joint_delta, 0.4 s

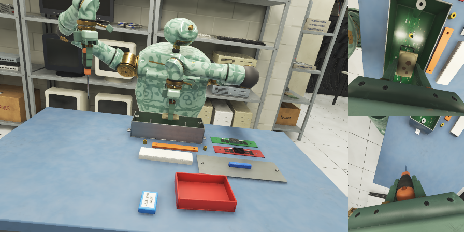R joints 161 61 -113 102 -115 144 -142, 430 -344 274, 1 0 -100, 80 60 1, 31. L joints 117 15 -88 107 139 -111 39, 426 3 93, 0 -1 -100, 100 0 0, 44. Torso joints 205. Base. Camera 1380 -23 463, -93 4 -36, 0 99 12

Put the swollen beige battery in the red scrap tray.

R501500500500500501500469 L529650509583554464504496
